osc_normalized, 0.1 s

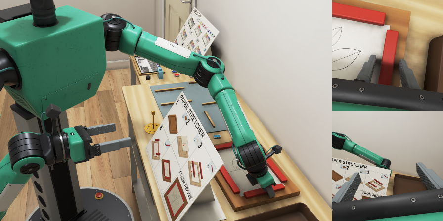R 533 -135 438, 41 91 -7, 88 -37 31, 110. L 764 336 42, 24 40 -88, 86 -52 0, 46. Base. Camera 1054 -566 968, -54 63 -56, 75 66 2

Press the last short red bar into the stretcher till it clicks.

[0.000, 0.000, 0.000, 0.000, 0.000, 0.000, -1.00, -0.002, 0.004, 0.086, -0.006, -0.001, 0.000, 0.17, 0.000, 0.000, 0.000]
